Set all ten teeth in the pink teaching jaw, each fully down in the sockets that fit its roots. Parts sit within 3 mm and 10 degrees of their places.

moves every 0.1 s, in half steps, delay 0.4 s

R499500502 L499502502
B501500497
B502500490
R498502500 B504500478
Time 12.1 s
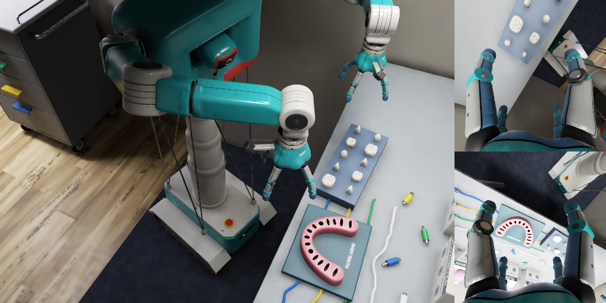C550 R526684386500600500570500572126t500427623i572500623m500572623r428500623e456627400 L592693473499600500431500428126t500573623i573500623m500427623r427500623e598655543

L496500499 B507499467
R496502499 B509498458
B510497452
B512495445
R498500500 B514493441
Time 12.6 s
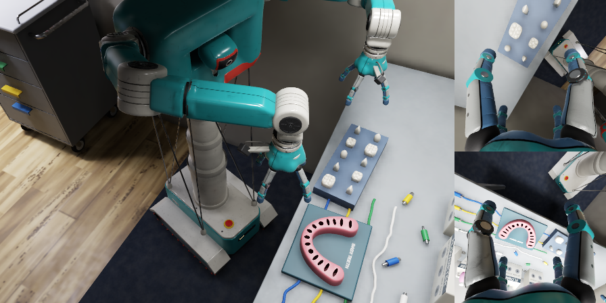C550 R520684382500600500574500568126t500427623i572500623m500572623r428500623e450627399 L590693465499600500427499432126t500573623i573500623m500427623r427500623e600655534

L498500499 B516490441
B516487443
R499502502 L500502500 B517485444
B519482446
B519479444
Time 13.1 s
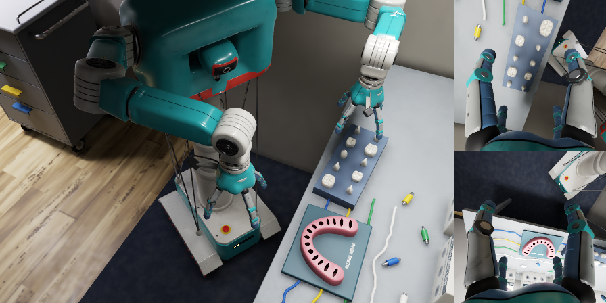C550 R489684369500600500588500547126t500427623i572500623m500572623r428500623e427627404 L579693431499600500412500453126t500573623i573500623m500427623r427500623e606655496

B518478444
B518475448
R500500502 B517472455
B515470460
B513468466
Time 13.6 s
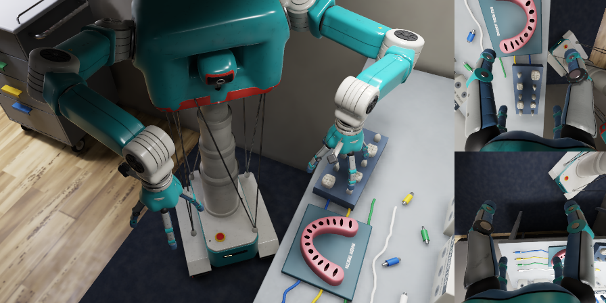C550 R451684363500600501598500519126t500427623i572500623m500572623r428500623e402627414 L556693396499600501402500481126t500573623i573500623m500427623r427500623e601655450

B511466475
B508464484
R502500501 B506462493
B504461503
R503500503 L501500506 B501460513
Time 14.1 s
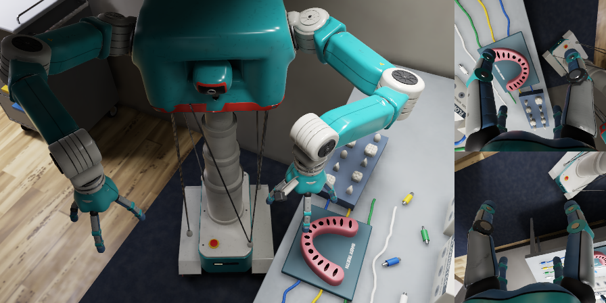C550 R423684363500600501600500497126t500427623i572500623m500572623r428500623e387627425 L532693373500600501400500503126t500573623i573500623m500427623r427500623e588655416

L503500505
hold
hold
hold
hold
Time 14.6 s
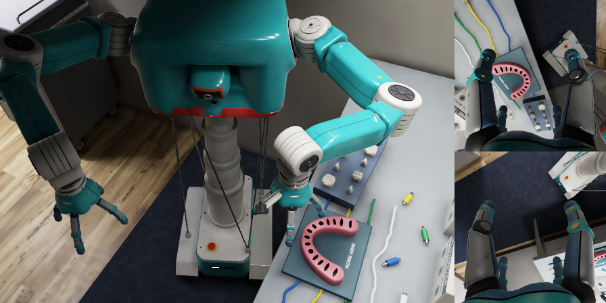C550 R421684362500600501600500495126t500427623i572500623m500572623r428500623e385627424 L530693369500600501400500505126t500573623i573500623m500427623r427500623e587654411

hold
hold
hold
hold
B500500500
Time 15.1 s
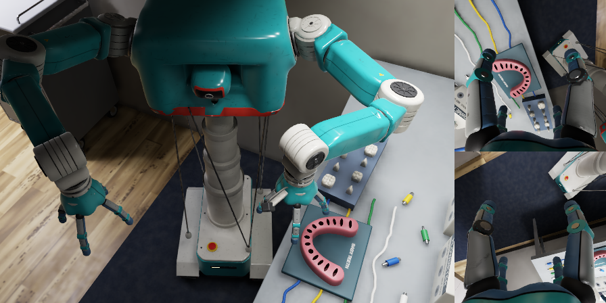C550 R421684362500600501600500495126t500427623i572500623m500572623r428500623e385627424 L530693369500600501400500505126t500573623i573500623m500427623r427500623e587655411

R500500502
R500496500e500498500 L500504500e500498500
R498488507e496492501 L497502503e498494500
R498482509e496488499 Le500490500
R502480501e501484498 L503502503e502488501
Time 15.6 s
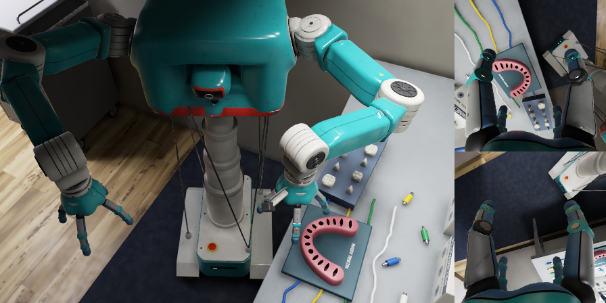C550 R421684361500600501600500495126t500427623i572500623m500572623r428500623e385627423 L530693368499600501400499505126t500573623i573500623m500427623r427500623e587655410

R503478497e503480497 Le505488503
R502472500e500474498 Le503486503
R499466502e498470499 Le500482502
R499464504e500468500 Le500482502
R500464502e500468500 Le500482502
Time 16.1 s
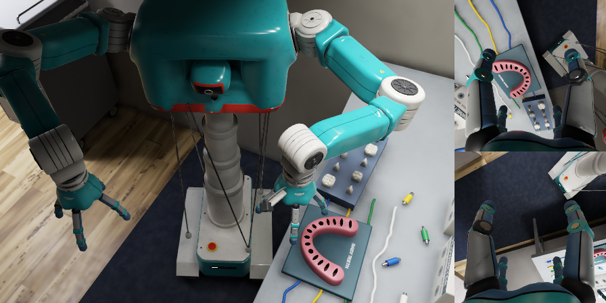C550 R421679362500600501600500494126t500427623i572500623m500572623r428500623e385623424 L530693369500600501400500505126t500573623i573500623m500427623r427500623e587652411

R500460500e500464500 Le500480502
R500458502e500462500 Le500480502
R501460504e500464500 Le500480502
R501458504e500464500 L500502502e500480502
R499458502e500464500 Le499480502
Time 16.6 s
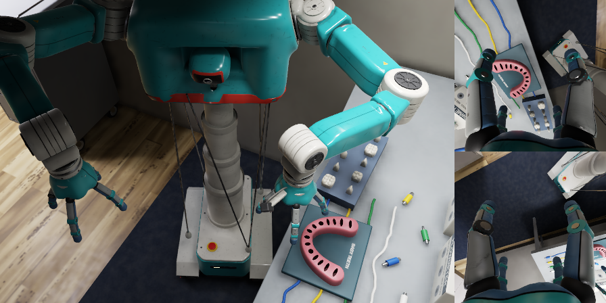C550 R421668362500600501600500494126t500427623i572500623m500572623r428500623e385614424 L530693369500600501400500505126t500573623i573500623m500427623r427500623e587647412

R499460502e500464500 Le499482502
R499464502e500466498 Le499482502
R500466502e500468498 Le499480502
R500466502e500468498 Le499480502
R500470502e498470499 L500500502e499480502
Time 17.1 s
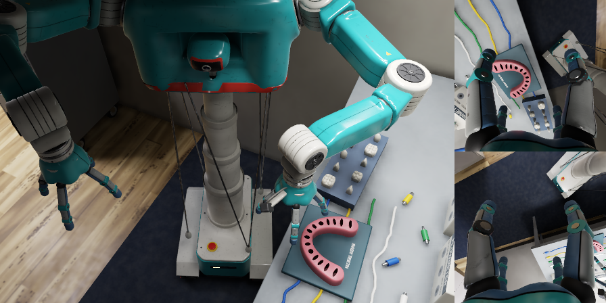C550 R421657362500600501600500494126t500427623i572500623m500572623r428500623e385604424 L530693369500600501400500505126t500573623i573500623m500427623r427500623e587642412

R500476502e498470499 Le497480503
R501480504e498478499 L500500502e499486502
R501484504e500486500 Le498490500
R500490502e500492500 Le498494500
R500492500
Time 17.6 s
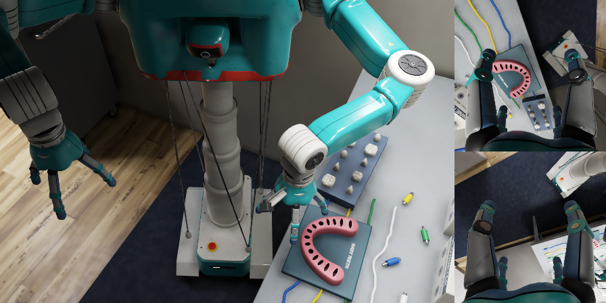C550 R421648362500600501600500494126t500427623i572500623m500572623r428500623e384596423 L530693369500600501400500505126t500573623i573500623m500427623r427500623e587636413

hold
R499500504
hold
hold
hold
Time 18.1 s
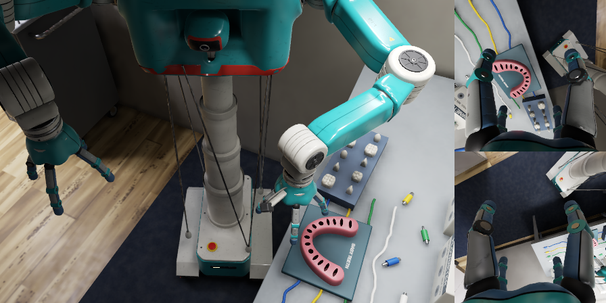C550 R421645362500600500600500494126t500427623i572500623m500572623r428500623e384594423 L530693369500600501400500505126t500573623i573500623m500427623r427500623e586635413

Li501500500r499500500
Li507500497r493500497
Li513500493r487500493
Li519500488r481500488
hold
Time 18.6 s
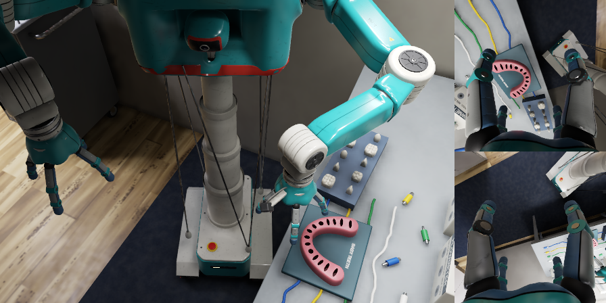C550 R421645362500600501600500494126t500427623i572500623m500572623r428500623e384593423 L530693369500600501400500505126t500573623i573500623m500427623r427500623e586635413

Li512500491r488500491
hold
Li504500497r496500497
hold
L501502506t500493500m500508500
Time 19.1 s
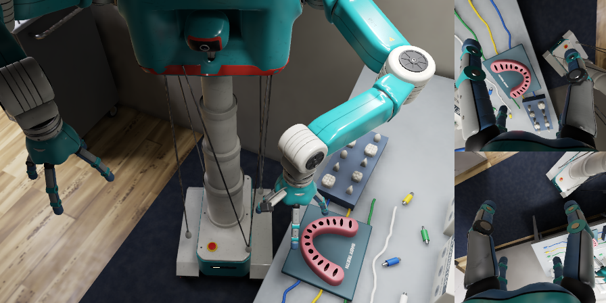C550 R421645362500600501600500494126t500427623i572500623m500572623r428500623e384593423 L530693369500600501400500505126t500573623i592500612m500427623r408500612e586635413

L507502513500504500500t500488500m500512500
L516504523500506500500t500488500m500511500
L523508534500508500500t500491499m500511499
L529510542500512500500t500493500m500511500
L538514553500514500500t500495500m500511500
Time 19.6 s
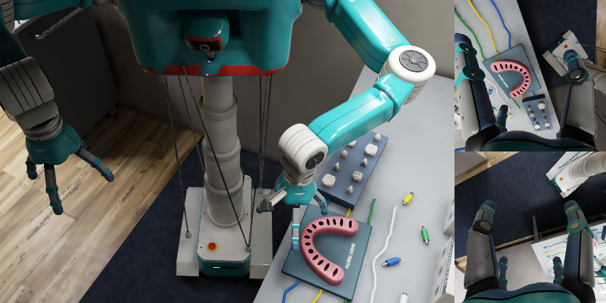C550 R421645362500600501600500494126t500427623i572500623m500572623r428500623e384593423 L530693370500600501400500507119t500566624i596500608m500434624r404500608e587635414

L541516558500516500500t500495500m500512500
L544518563500518500500t500494500m500512500
L545518565500518500500t500493500m500512500
L544520563500516500500t500492500m500512500
L544522563500516500500t500492500m500511500
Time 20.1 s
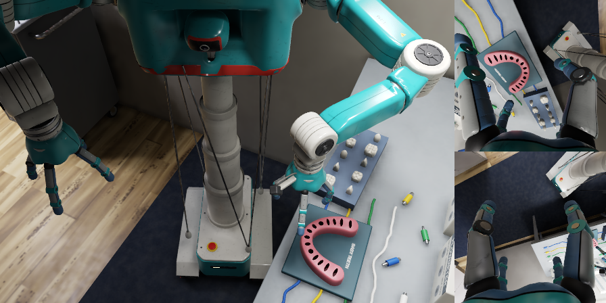C550 R421645362500600501600500494126t500427623i572500623m500572623r428500623e384593423 L539696382500600500402500518091t500555623i596500609m500450623r404500609e599635421

R500502502 L542524564500518500500t500492500m500505500
L542526562500518500500t500491500m500505500
L542530562500518500500t500488500
L542536560500518500500t500498500m500507499
L541540556500518500500t500498500m500501500
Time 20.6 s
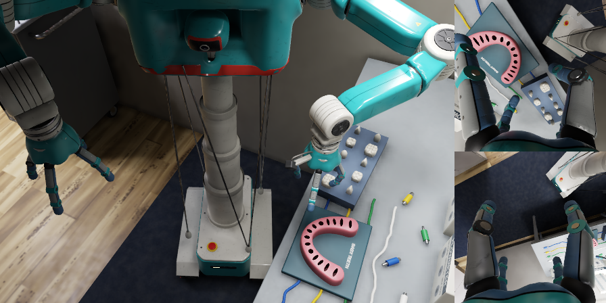C550 R421645362500600501600500494126t500427623i572500623m500572623r428500623e384593423 L551701399500600500406500534064t500543623i596500609m500466623r404500609e613634433

L535542549500516500500t500497499m500502499
L527544541502514500500t500491498i499500501m500507498r501500501
L519542528500510500500t500499500i500500499m500499500r500500499
L513538518500506500500t500499501m500497501
L507530511t500501501
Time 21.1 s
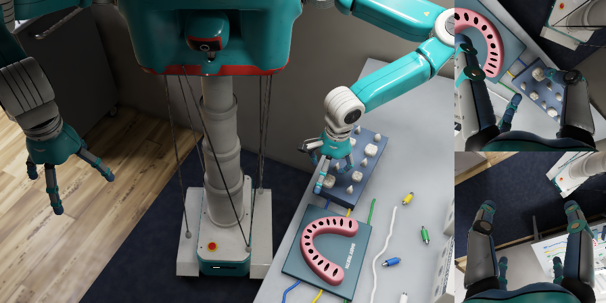C550 R421645362500600501600500494126t500427623i572500623m500572623r428500623e384593423 L562711414500600500413500549052t500535623i596500609m500470623r404500609e622633446

L502524508
L501518504i502500498r498500498
L500514502i502500498r498500498
L500510502i502500498r498500498
Li502500498r498500498
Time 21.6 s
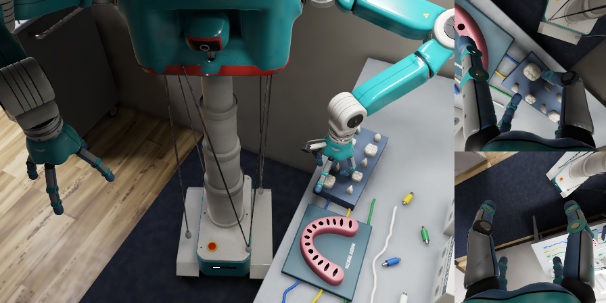C550 R421645362500600501600500494126t500427623i572500623m500572623r428500623e384593423 L565719419500600500416500554050t500532623i593500611m500469623r407500611e623636449

Li502500498r498500498
Li502500498r498500498
Li502500498r498500498
hold
hold
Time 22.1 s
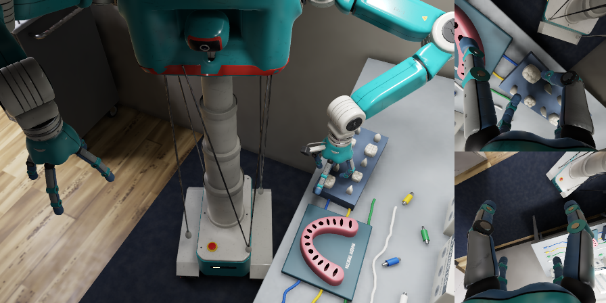C550 R421645362500600500600500494126t500427623i572500623m500572623r428500623e384593423 L565721419500600500416500554050t500532623i592500613m500468623r408500613e623638449

Li504500497r496500497
hold
L500502502
Li503500497r497500497
Li503500497r497500497
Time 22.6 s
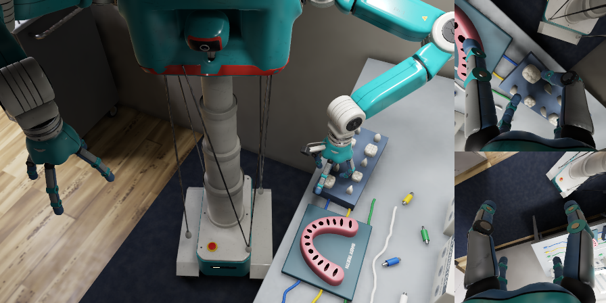C550 R421645362500600500600500494126t500427623i572500623m500572623r428500623e384593423 L565721419500600500416500554050t500532623i590500614m500468623r410500614e623638449

Li503500497r497500497
Li502500498r498500498
hold
L501510504
L502520508500502500500t500497500i504500496m500503500r496500496
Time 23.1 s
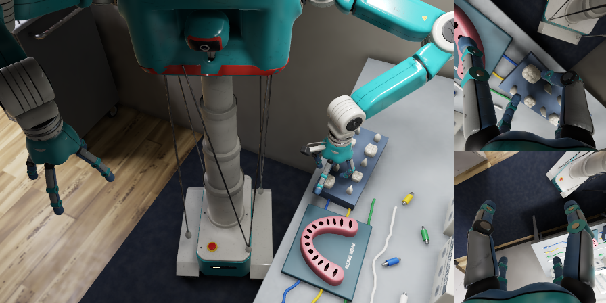C550 R421645362500600500600500494126t500427623i572500623m500572623r428500623e384593423 L565721419500600500416500554050t500532623i593500612m500468623r407500612e623638449

L502532508t500496499i504500496m500505499r496500497
L503542503t500498500m500503500r496500496
L501544504t500498499m500503499
L501542504t500494499i502500498m500508498r499500499
L500534502t500494500i504500496m500505500r498500499
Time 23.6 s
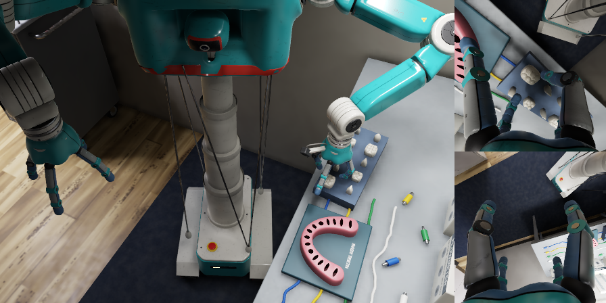C550 R421645362500600500600500494126t500427623i572500623m500572623r428500623e384593423 L565725420500600500416500554046t500530623i592500612m500470623r407500612e622640449

L500524502t500494501
Lt500497501m500502501
Lt500496500m500504500
L500502500t500499499m500502499
Lt500495498i503500498m500508497r501500500
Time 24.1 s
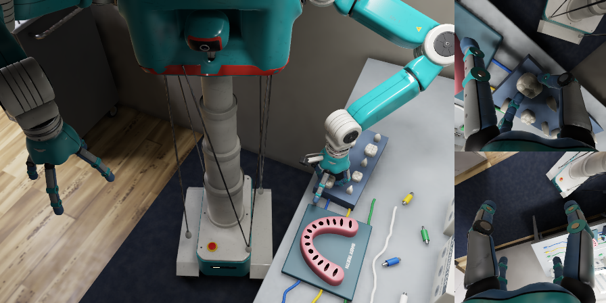C550 R421645362500600500600500494126t500427623i572500623m500572623r428500623e384593423 L565735420500600500416500554033t500523623i592500612m500476623r403500608e621646449

L500500500t500490496i499500500m500514494r503500502
L500488502t500489495i497500503m500516493r505500504
L500472502t500489495i495500504r505500504
L500452498500492500500t500489495i495500504m500516493r504500503
L499436494500480500500i494500504
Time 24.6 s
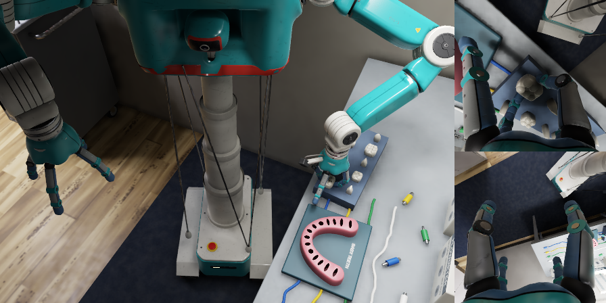C550 R421645362500600500600500494126t500427623i572500623m500572623r428500623e384593423 L565735420500600500416500554030t500521623i593500612m500478623r408500612e620646449

L497432480500468500500r502500501
L495440462500458500500i496500503e498468482
L489462437500450500500i495500503
L486482417500446500500r503500502
L485494407500442500500i499500501r505500503
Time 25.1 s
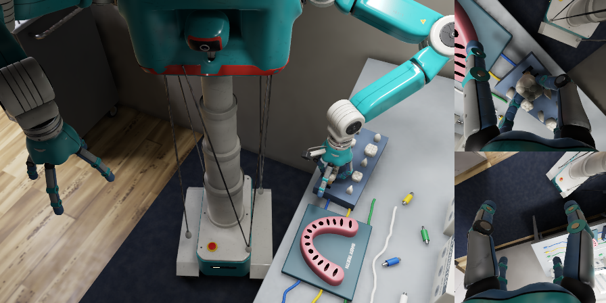C550 R421645362500600500600500494126t500427623i572500623m500572623r428500623e384593423 L565721418500600500410500543029t500520622i585500617m500478622r414500617e623638449

L484498403500440500500i499500500
L484500401498440500500r502500501
L484500401498440500500i500500499r501500501
L484502403500438500500i498500501r501500500
L484500403498440499500i496500502r501500500
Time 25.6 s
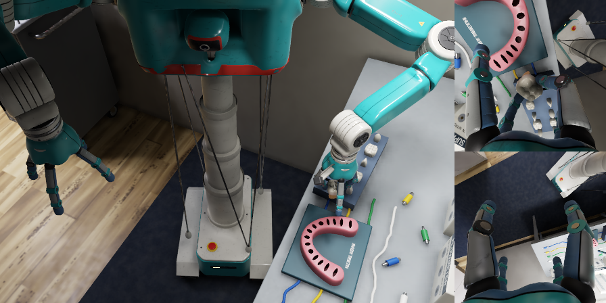C550 R421645362500600500600500494126t500427623i572500623m500572623r428500623e384593423 L562715396500600500400500491029t500520622i582500619m500478622r419500620e615641438

L485500405498442499500i495500502r499500499
L483502407498442500500r501500500
L487508421500452500500i498500501r503500501
L491518438500466498500
L495524462498482499500r503500501
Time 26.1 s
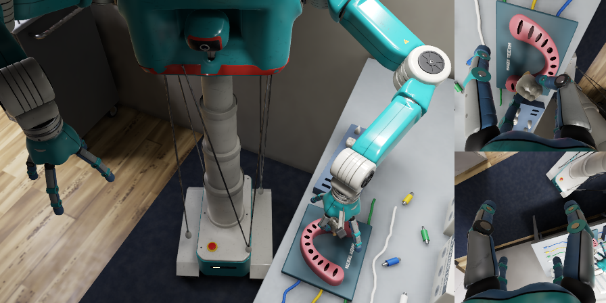C550 R421645362500600500600500494126t500427623i572500623m500572623r428500623e384593423 L558716368500600500421500439029t500520622i578500621m500478622r420500620e599646424

L498526484
L499522496
L500518500
hold
hold
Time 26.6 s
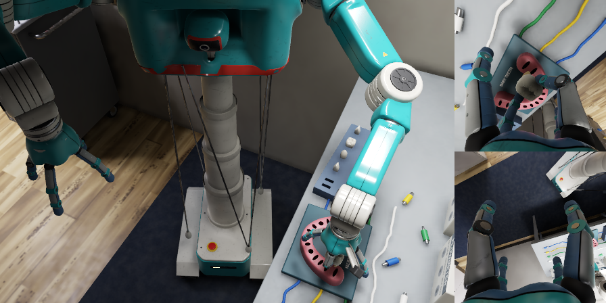C550 R421645362500600500600500494126t500427623i572500623m500572623r428500623e384593423 L555720354500600500441500419029t500520622i576500622m500478622r424500621e584649417

hold
hold
hold
hold
L500504502
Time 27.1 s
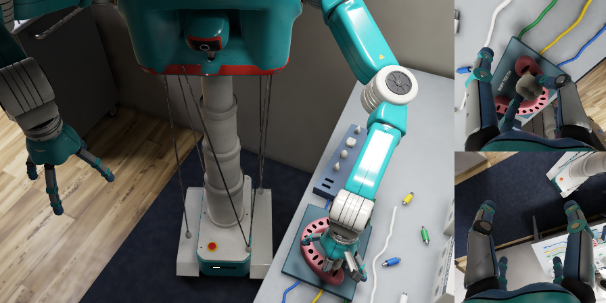C550 R421645362500600501600500494126t500427623i572500623m500572623r428500623e384593423 L555722353500600500441500420029t500520622i576500622m500478622r424500621e583650417

L502508500500498500500
L502510500
L502510500500498502500
L500510502
L500510502500500500500
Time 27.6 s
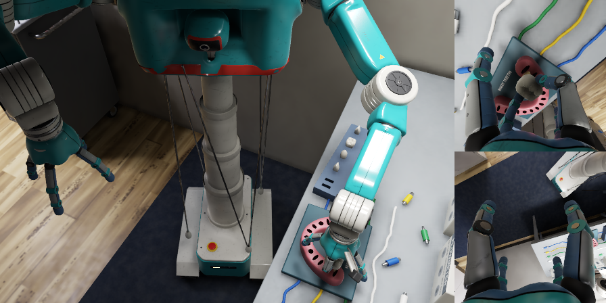C550 R421645362500600501600500494126t500427623i572500623m500572623r428500623e384593423 L555723353500600500441500419029t500520622i576500622m500478622r424500621e583650417

L499512502
L499512502
L500510502
L502510501
L500512502
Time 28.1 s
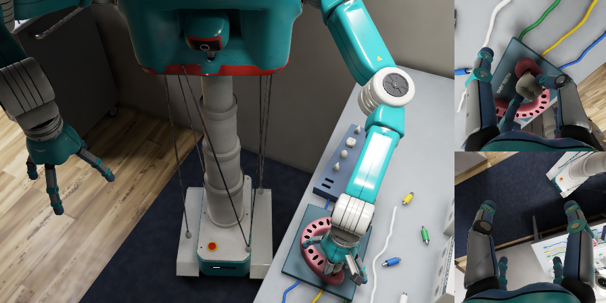C550 R421645362500600501600500494126t500427623i572500623m500572623r428500623e384593423 L555726353500600500442500419029t500520622i576500622m500478622r424500621e582651417

L499510502
L499510502
L500510502
L500512502
L500512502
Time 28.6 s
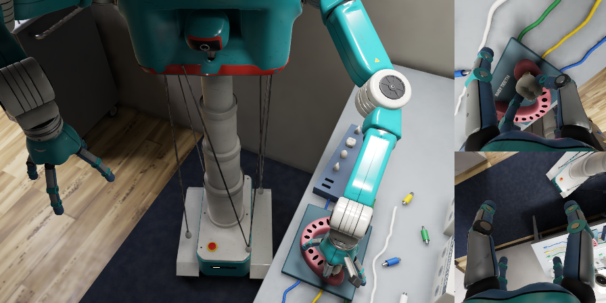C550 R421645362500600501600500494126t500427623i572500623m500572623r428500623e384593423 L555728353500600500442500419029t500520622i576500622m500478622r424500621e580652417

L500510502
L500510502
L500510502
L500510502
L500508502
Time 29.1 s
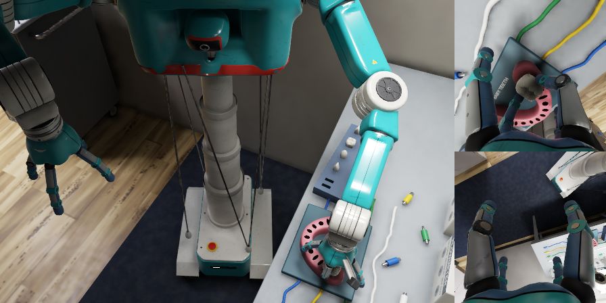C550 R421645362500600501600500494126t500427623i572500623m500572623r428500623e384593423 L556731353500600500442500419029t500520622i576500622m500478622r424500621e579653417

hold
hold
L500502500
hold
L500502502
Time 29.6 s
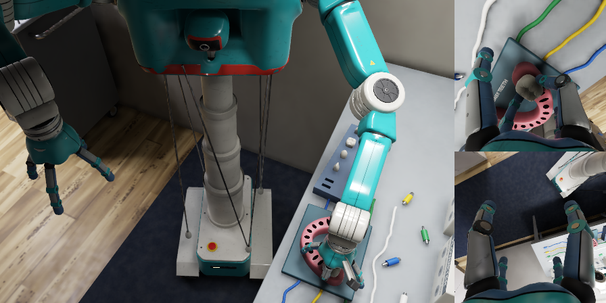C550 R421645362500600500600500494126t500427623i572500623m500572623r428500623e384593423 L556733353500600500442500419029t500520622i576500622m500478622r424500621e578654417

hold
Lt500491497m500515494
Lt500496499m500507498
Lt500501500m500499500
Lt500501500m500498500
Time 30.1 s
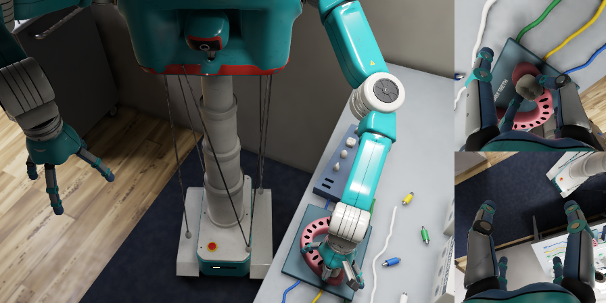C550 R421645362500600501600500494126t500427623i572500623m500572623r428500623e384593423 L556732353500600500442500419029t500520622i576500622m500478622r424500621e578654417

Lt500503500m500497500
hold
Lm500498500
Lt500502500i506500497r494500497
Lt500502500i512500493r487500493
L500492502t500507500i516500490m500494500r486500492
L499478502r489500493
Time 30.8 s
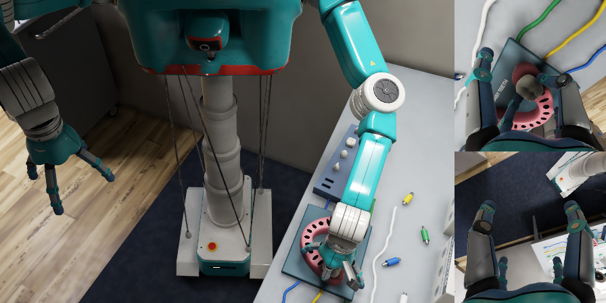C550 R421645362500600501600500494126t500427623i572500623m500572623r428500623e384593423 L556733353500600500442500419036t500524623i576500622m500475623r424500621e578654417

L505464513500506500500i510500493r491500493
L513458528500514500500t500502500i506500495r493500494
L525468552500524500500
L537482575500534500500i502500498
L545494590500540500500i502500498
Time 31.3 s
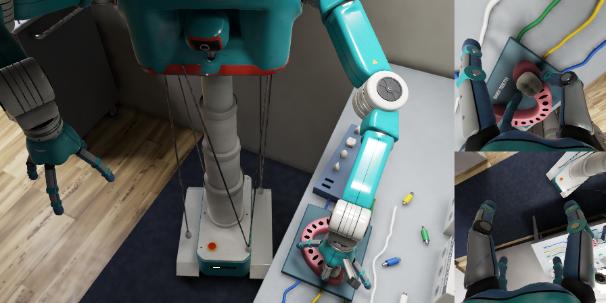C550 R421645362500600501600500494126t500427623i572500623m500572623r428500623e384593423 L556728354500600500440500420048t500531623i592500612m500470623r409500613e582652417

L548500593500544502500i502500498
L546502596502544501500i502500498
L547502598502544500500
L546502596500544500500i502500498
L548502595500544500500
